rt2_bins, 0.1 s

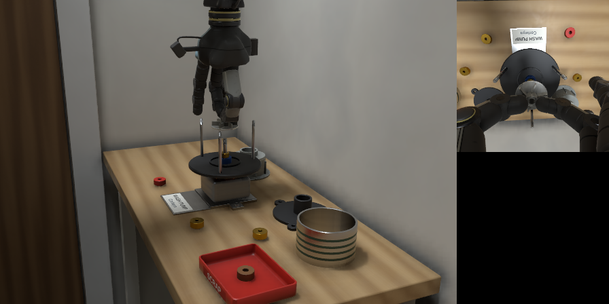R 627 -58 168, 2 4 -100, 34 94 4, 10, tips 0 -19 158, 30 94 176, 0 14 160, -30 94 176. Camera 51 -839 409, 57 76 -31, 80 -60 0

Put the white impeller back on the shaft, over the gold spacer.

0 128 128 123 128 128 128 255 128 128 128 128 128 128 128 128 128 128 128 128
